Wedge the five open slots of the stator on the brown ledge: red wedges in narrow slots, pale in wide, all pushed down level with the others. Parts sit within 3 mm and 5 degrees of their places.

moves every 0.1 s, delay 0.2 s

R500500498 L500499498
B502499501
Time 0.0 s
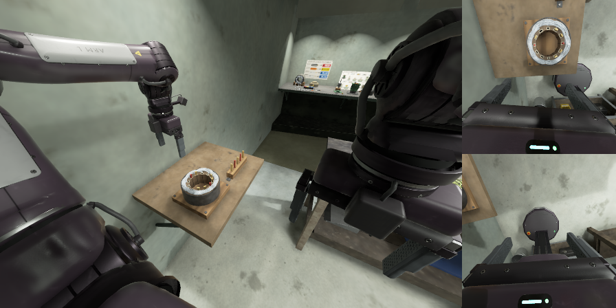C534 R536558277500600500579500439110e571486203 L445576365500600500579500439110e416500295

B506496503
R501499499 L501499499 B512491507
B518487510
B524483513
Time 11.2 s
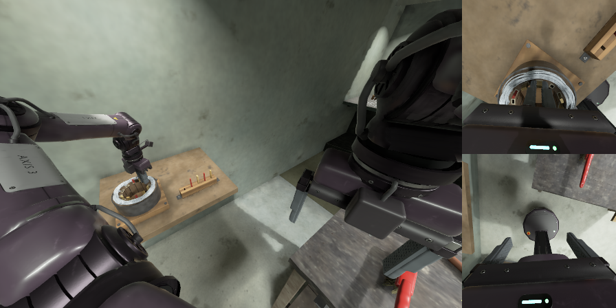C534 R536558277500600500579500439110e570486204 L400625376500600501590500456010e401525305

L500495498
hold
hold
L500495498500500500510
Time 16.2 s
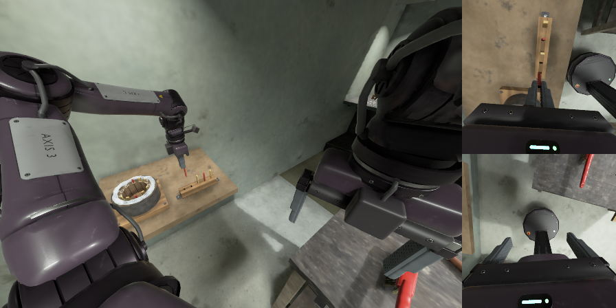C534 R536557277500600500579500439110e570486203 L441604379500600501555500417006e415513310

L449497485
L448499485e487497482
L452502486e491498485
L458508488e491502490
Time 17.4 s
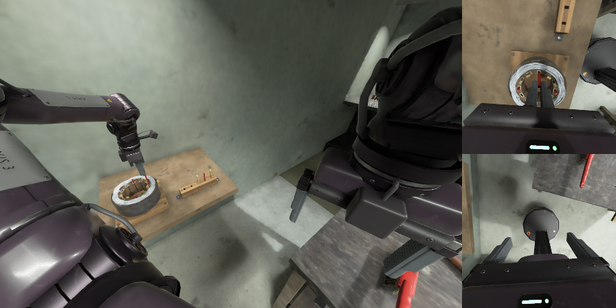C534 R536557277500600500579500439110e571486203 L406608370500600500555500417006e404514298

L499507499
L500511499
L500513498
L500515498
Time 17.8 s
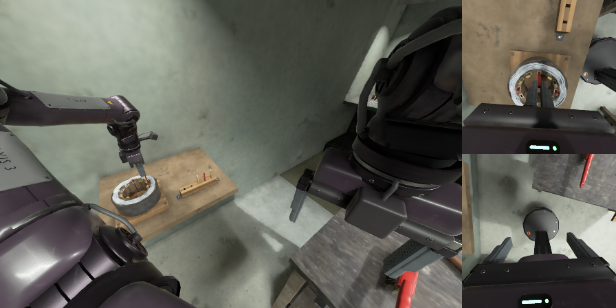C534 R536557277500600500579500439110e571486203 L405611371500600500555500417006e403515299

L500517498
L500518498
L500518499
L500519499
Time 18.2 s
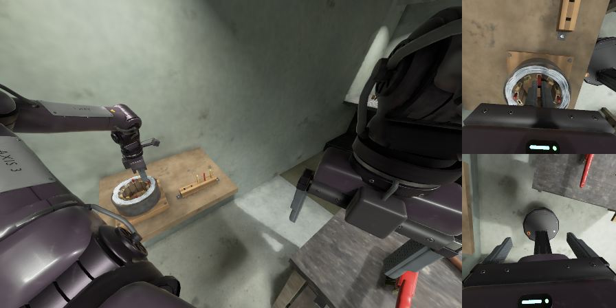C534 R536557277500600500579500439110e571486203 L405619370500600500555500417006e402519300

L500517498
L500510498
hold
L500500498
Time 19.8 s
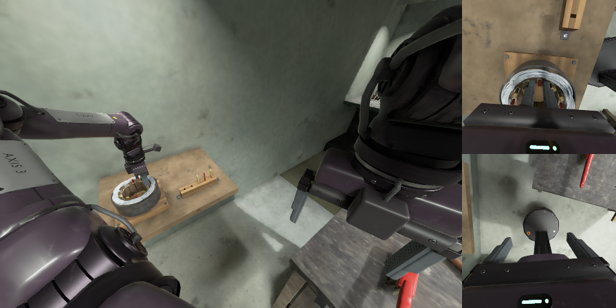C534 R536557276500600500579500439110e571486203 L405623370500600500555500417013e401521301

L500496499
L501488499
L508478500
L516474503
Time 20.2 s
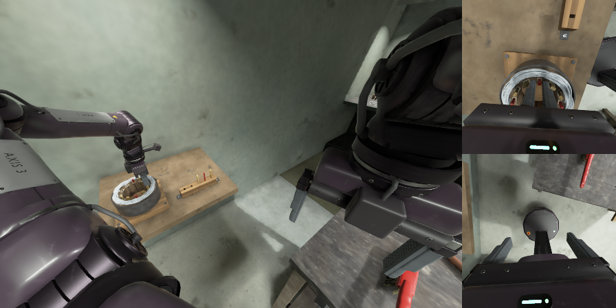C535 R536557277500600500579500439110e571486203 L406621370500600500555500417013e402520301

L530482508
L542494512500500500508e512502519
L548500515
L548500515
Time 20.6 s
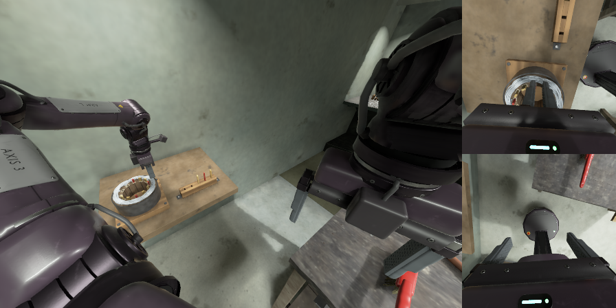C534 R536557277500600500579500439110e571486204 L418614375500600500555500417013e405518305

L548499514
L547498513
L548497514
L547500514
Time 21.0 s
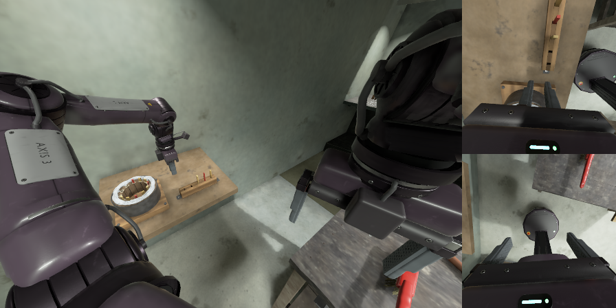C534 R536557277500600500579500439110e571486203 L439614381499600500555500417021e414520314

L540508511
L531515508
L517519505
L506521501
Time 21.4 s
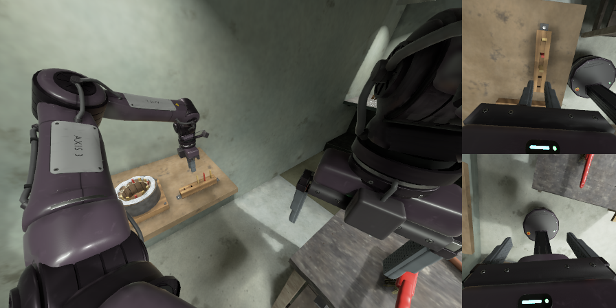C534 R536558277500600500579500439110e570486203 L456618387499600499555500417021e425521323

L501520499
L500519498
L500516498
L500512499
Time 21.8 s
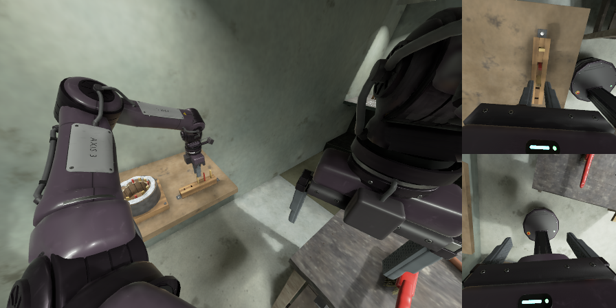C534 R536557277500600500579500439110e571486203 L458628387500600500555500417021e427525326

hold
L500500498
L500499498
hold
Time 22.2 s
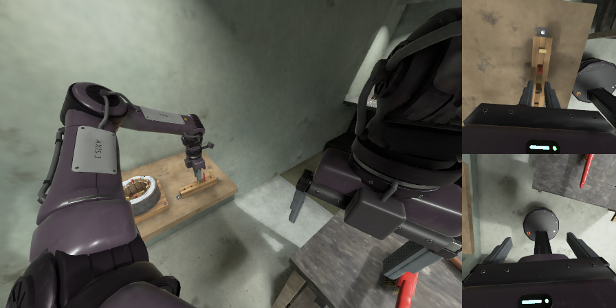C534 R536557277500600500579500439110e570486203 L458631387500600500555500417021e427526326

L500499499500500500479
hold
hold
hold
hold
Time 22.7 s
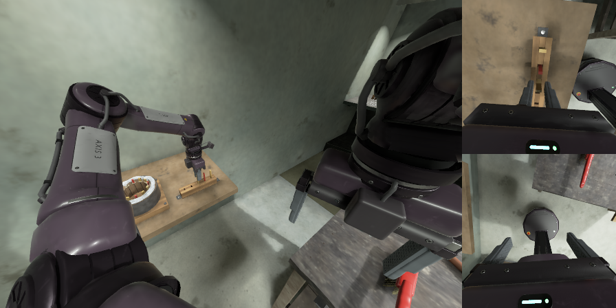C534 R536557277500600500579500439110e570486203 L458631387500600500555500417017e427526326

hold
L500497498
L500492498
L500486498
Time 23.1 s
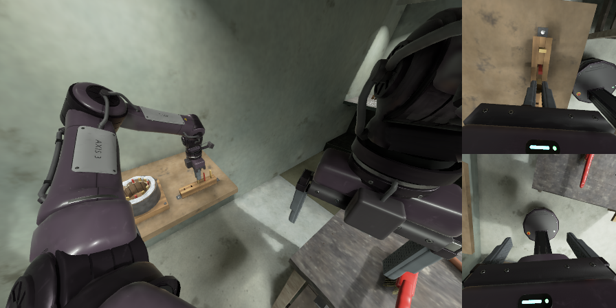C534 R536557277500600500579500439110e570486203 L458631387500600500555500417010e427526326

L500474499
L499462498
L497455497500501500500e503479489
L492455496500503500500
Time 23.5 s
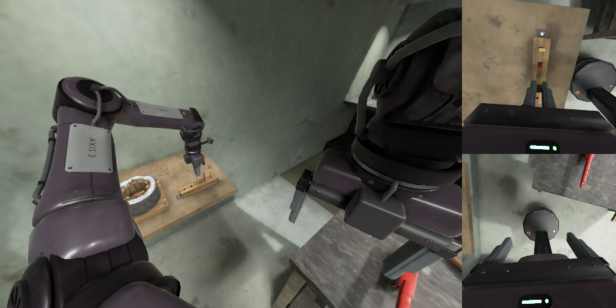C535 R536557277500600500579500439110e570486203 L458620387500600500555500417010e426522323

L481461494500508500500
L469470491500513501500
L460482489500516501500
L457492487500517500500
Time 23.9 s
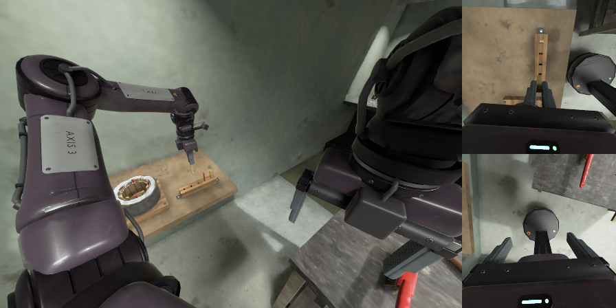C534 R536557277500600500579500439110e570486203 L450604386500600500545500411010e422514316

L456498487500517500500
L457499487500517501500
L457499487500517501500
L457499487500518501500
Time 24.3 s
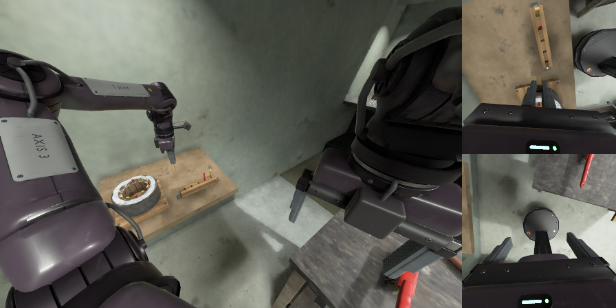C534 R536557277500600500579500439110e571486203 L431602381501600500520500402010e414512308

L457499487500518501500
L457499488500517500500
L457499488500517500500e499493491
L457498487500518501500
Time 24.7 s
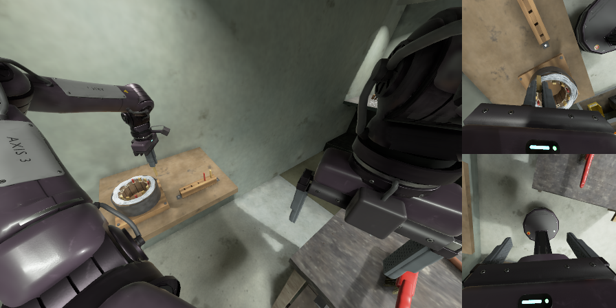C534 R536557277500600500579500439110e571486203 L412602376501600500493500400010e410510302

L457498487500518501500
L458500488500517500500
L462506489500515500500
L468511490501512501500
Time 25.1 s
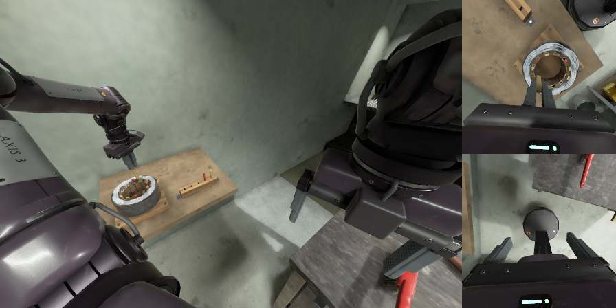C534 R536558277500600500579500439110e571486203 L393602371500600500467500406010e409508298

L482514493500507501500
L494512497500503500500
L500507499
L501501499
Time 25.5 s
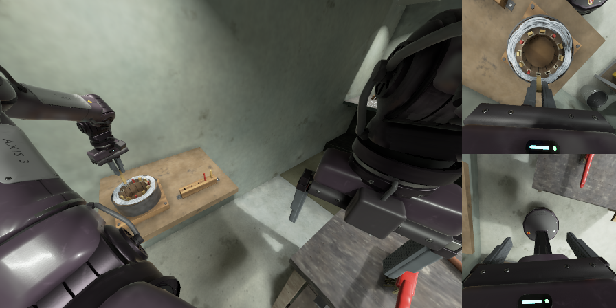C534 R536557277500600500579500439110e571486203 L384608369500600499455500410010e408510299

hold
hold
L500500499
L500502500
L500505499
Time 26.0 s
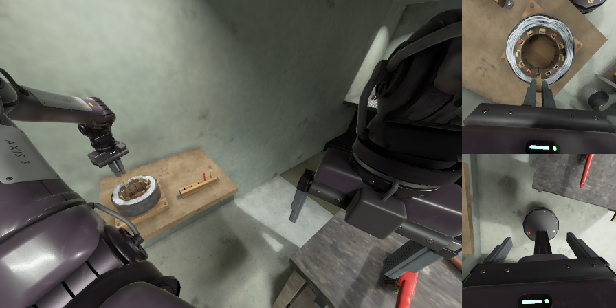C534 R536557277500600500579500439110e571486203 L384609369500600500455500410010e407511299

L500507499
L500510498
L500512498
L500515498
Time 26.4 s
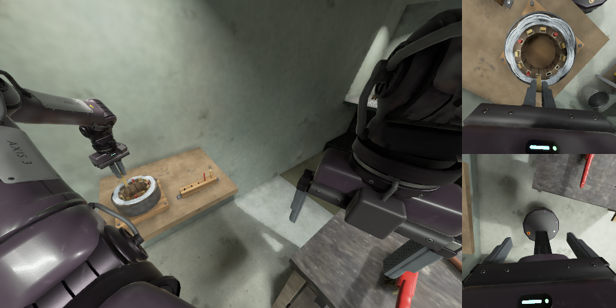C534 R536557277500600500579500439110e571486203 L384612369500600500456500410010e406512299

L500517498
L500517498
L500517498
L500518498
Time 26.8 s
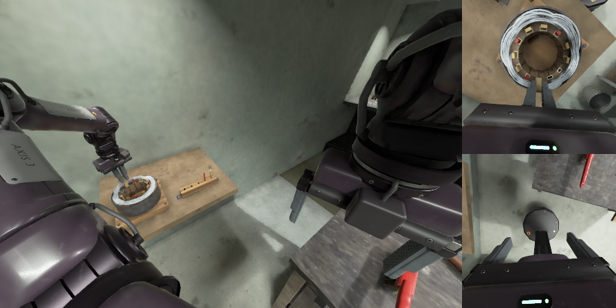C534 R536557277500600500579500439110e571486203 L384619369500600500456500410010e404516301

L500517498
L500510498
L500503498
L500499498
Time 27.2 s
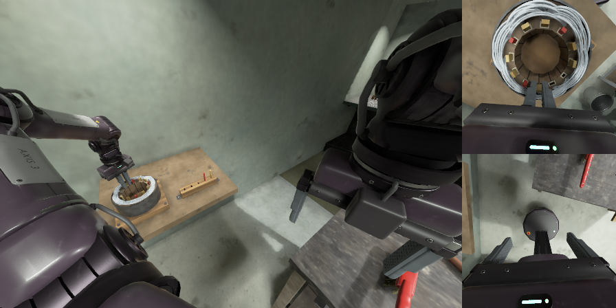C534 R536557277500600500579500439110e571486203 L383625369500600500456500410010e403519302

L500494498
L500493498
hold
hold
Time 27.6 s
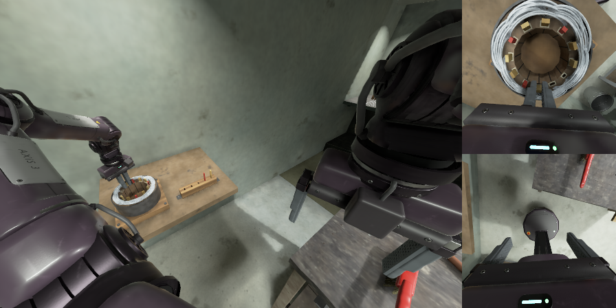C535 R536557277500600500579500439110e571486203 L384625369500600500455500410010e403519301

hold
L500493498500500500510
L500493498500500500506
hold
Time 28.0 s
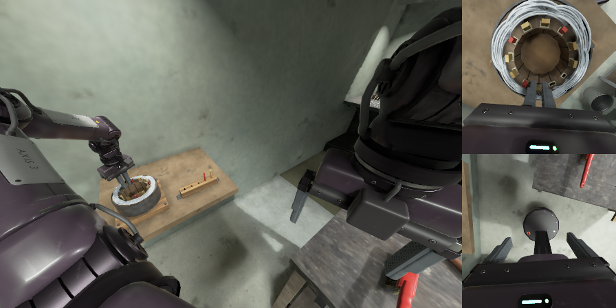C535 R536557276500600500579500439110e571486202 L384625369500600500456500410010e404519301

hold
hold
hold
L500501499
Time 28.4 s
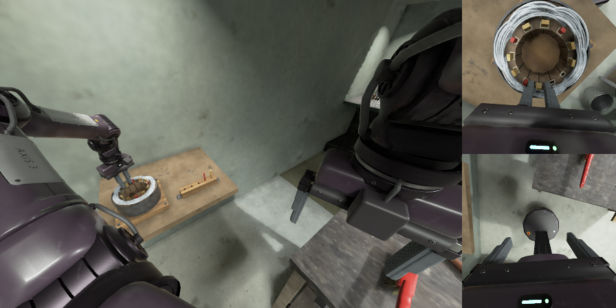C534 R536557277500600500579500439110e571486203 L383623369500600500456500410016e403518302

L500494499
L502486499
L511477501501496500500
L523475504500492500500
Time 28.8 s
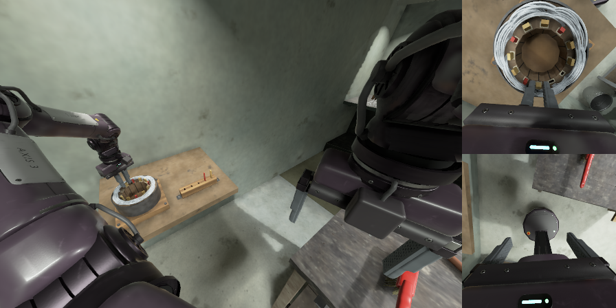C535 R536558277500600500579500439110e571486203 L384621369500600500456500410016e404517301

L536483508500487500500
L546495512500483500500
L550500514500482500500
L550500513500482500500
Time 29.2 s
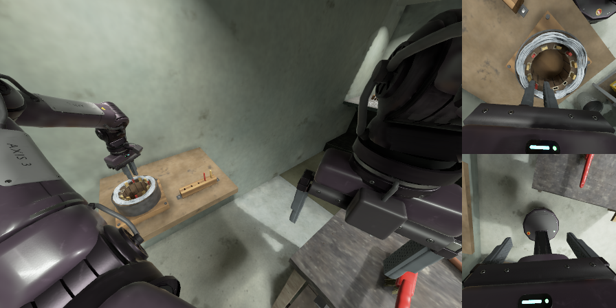C534 R536558277500600500579500439110e571486204 L398614374500600500473500404016e406515302

L550499513500482500500
L550499512500482500500e513508521
L550499512500482500500e516506522
L551499513500482499500e519506523
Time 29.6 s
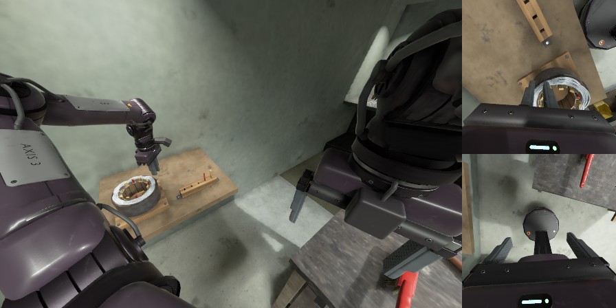C534 R536557277500600500579500439110e571486203 L421614380500600500501500400016e409518309

L550499513500481499500
L550499514500481500500
L550498514501482500500
L550499513501482499500
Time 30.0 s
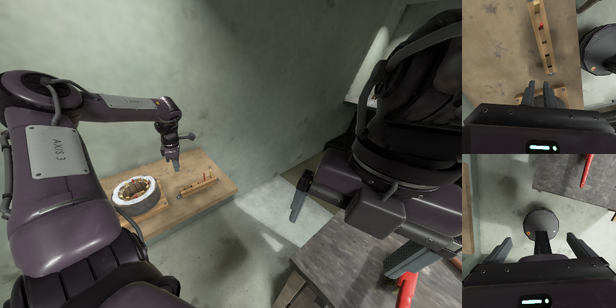C534 R536557277500600500579500439110e571486203 L443614386499600499529500404016e419520318

L547504511501483499500
L540511509500486499500
L525518506500491499500
L511522503501496500500
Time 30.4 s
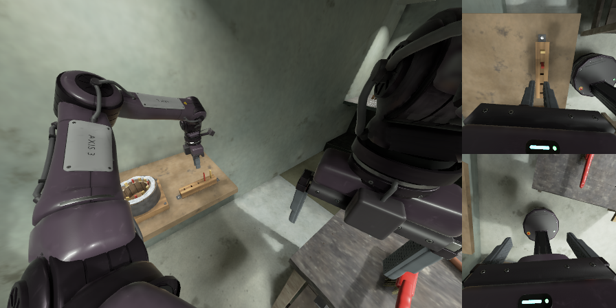C534 R536557277500600500579500439110e570486203 L463617392500600499552500415016e432522326

L503522500
L500521498
L500517498500500499500
L500513498
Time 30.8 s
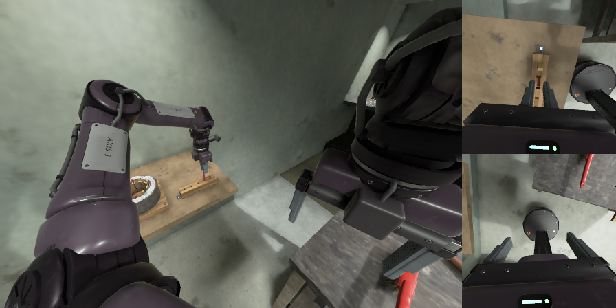C534 R536557277500600500579500439110e570486203 L466627392499600500555500417016e434527329

L500507499
hold
hold
hold
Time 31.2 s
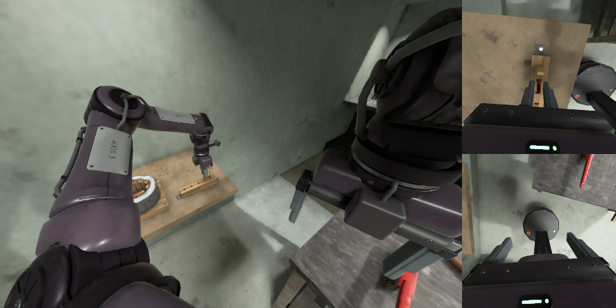C534 R536557277500600500579500439110e570486203 L466631392500600500555500417016e435529330

hold
L500499498500500500484
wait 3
L500498499
hold
L500498498
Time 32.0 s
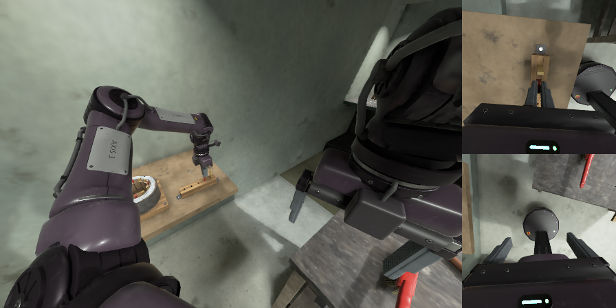C534 R536557277500600500579500439110e570486203 L466631392500600499555499417006e434529330

L500493498
L500485499
L500472499
L500461498
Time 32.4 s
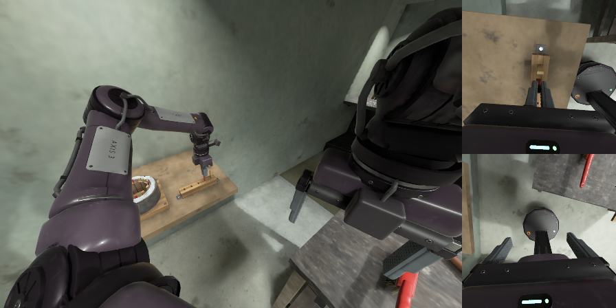C535 R536557277500600500579500439110e570486203 L466629392500600499555499417006e434527329

L497455496
L492455494
L480461490
L467470484
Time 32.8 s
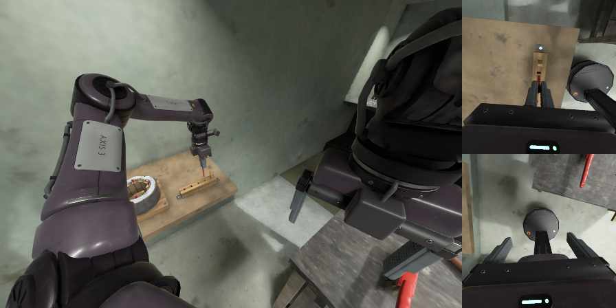C534 R536557276500600500579500439110e570486203 L465613392501600500555500417006e432519325

L458483480e472491479
L453493478500500501500e471493477
L452498476e473494476
L453499476e476494474
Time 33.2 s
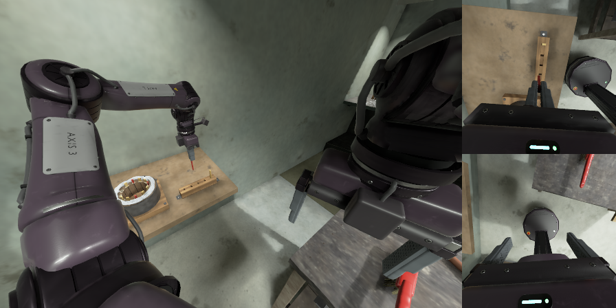C534 R536557277500600500579500439110e570486203 L449602386501600500555500417006e419515315

L453499477e478496475
L452499477e479499475
L452499476e481499475
L452499476e485497475
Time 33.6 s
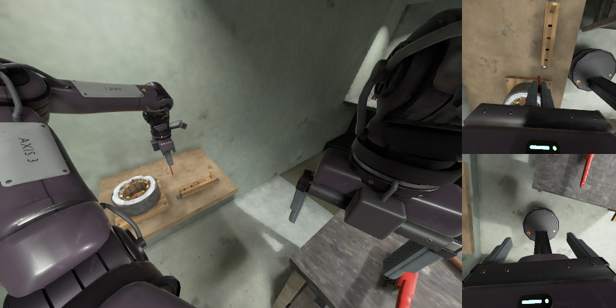C534 R536557277500600500579500439110e571486203 L428602376500600500555500417006e408514303

L452499476e489495477
L452499477e492495479
L452499477e492497481
L453500477e491501482
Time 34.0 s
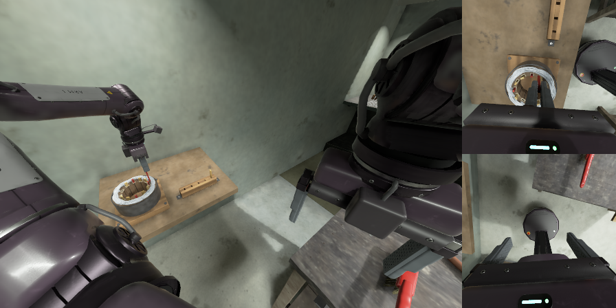C534 R536557277500600500579500439110e571486203 L407602367500600500555500417006e402512292

L459506480
L468512484
L482514491
L494512496
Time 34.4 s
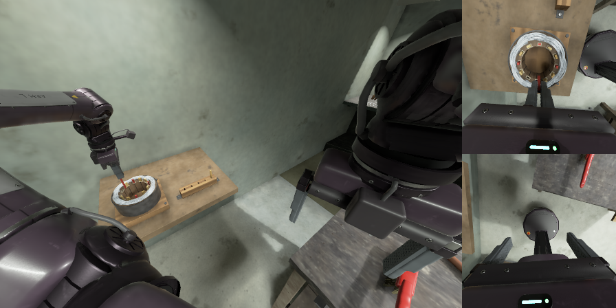C534 R536557277500600500579500439110e571486204 L388604358500600500555500417006e399513285

L500507498
hold
hold
hold
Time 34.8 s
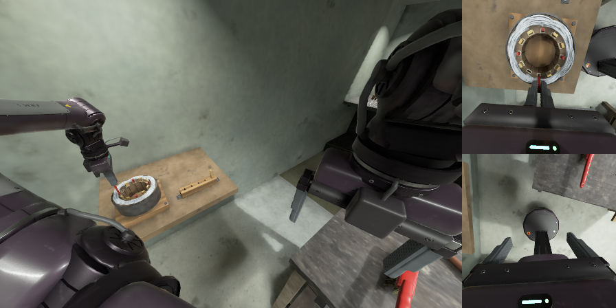C534 R536557277500600500579500439110e571486203 L385609357500600500555500417006e398514285

L500503499
L500507499
L501510499
L501513499
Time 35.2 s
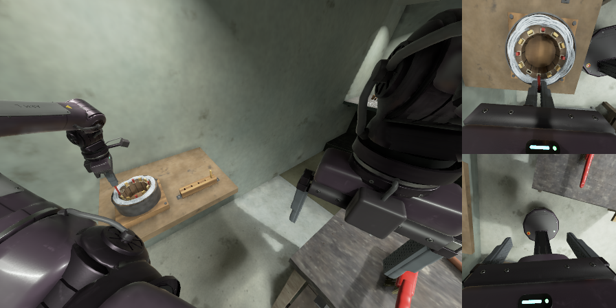C534 R536557277500600500579500439110e571486203 L385610357500600500555500417006e397515286

L500516498
L500517498
L500518499
L500519499
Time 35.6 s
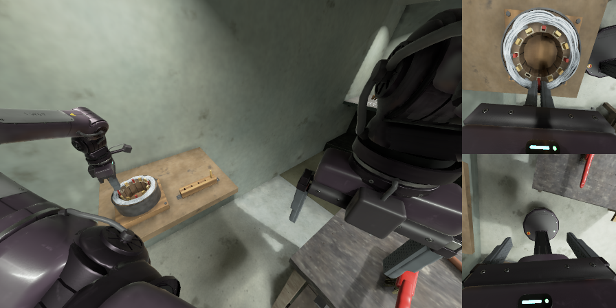C534 R536557277500600500579500439110e571486203 L385617357500600500555500417006e396518287

L500519499
L501517498
L501510498
L500505498
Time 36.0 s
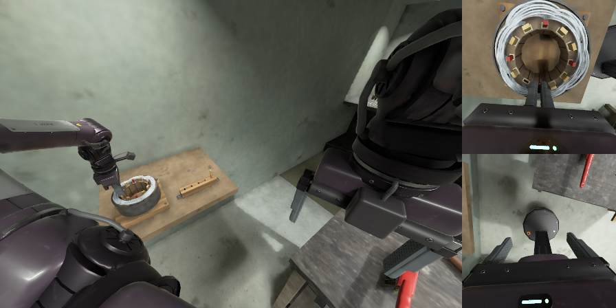C534 R536557277500600500579500439110e571486203 L385625357500600500555500417006e394521289

L500500499
L500496499
L500495498
hold
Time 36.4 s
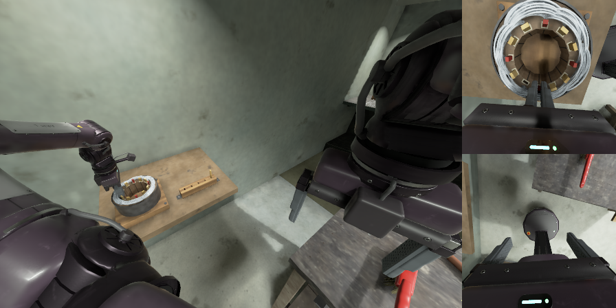C534 R536558277500600500579500439110e571486204 L385625357500600499555500417006e395521289

hold
hold
L500495498500499500510
L500495499500500500507
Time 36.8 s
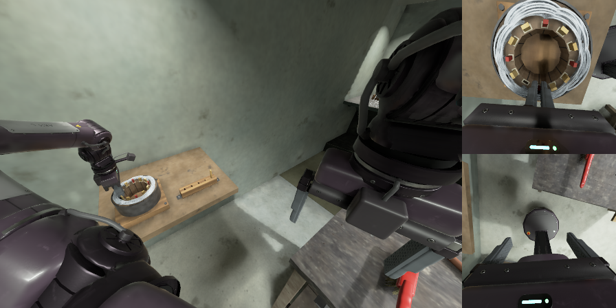C534 R536557277500600500579500439110e571486203 L385625356500600500555500417006e395521288

hold
hold
L501496497
R500500499
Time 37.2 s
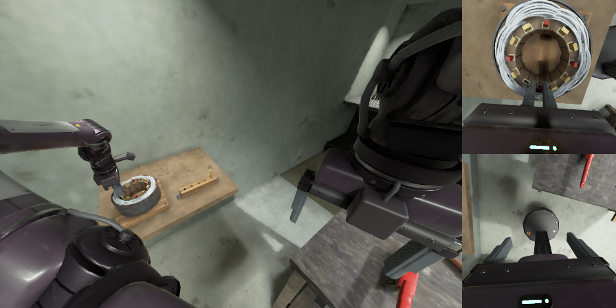C534 R536557277500600500579500439110e571486203 L385624357500600500555500417013e395521288

hold
L500494499
L502486499
L509478502
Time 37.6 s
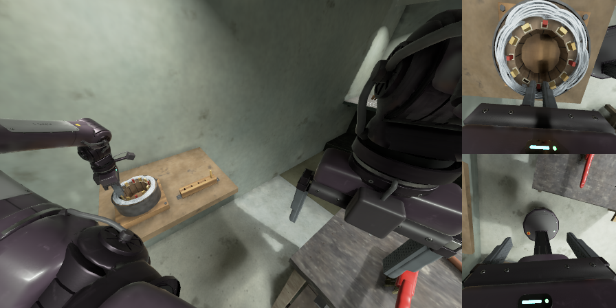C534 R536558277500600500579500439110e571486203 L385623357500600500555500417013e395520288

L519474507
L532483514
L543494519500500500508
L548500521
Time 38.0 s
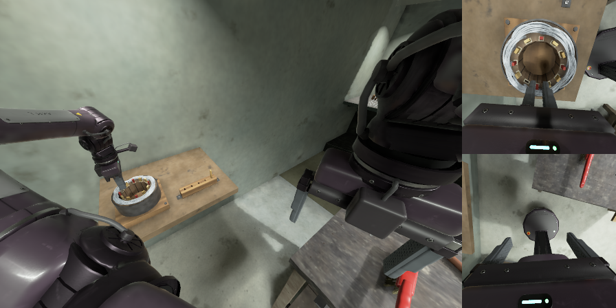C534 R536557277500600500579500439110e571486204 L393614361500600500555500417013e396518290

L549500522
L549499521e510511529
L548499521e517504530
L548499521e521503531
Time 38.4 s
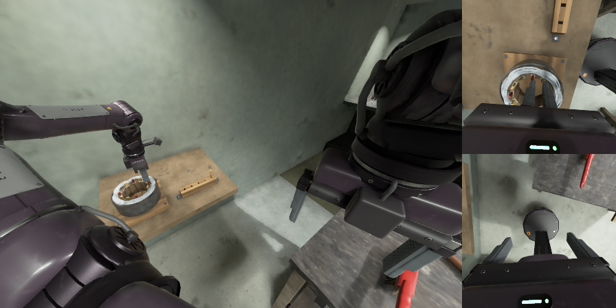C534 R536558277500600500579500439110e571486203 L414615370500600500555500417021e399523300

L549499521e523505531
L549498522e527502530
L549499522e533497529
L549499521
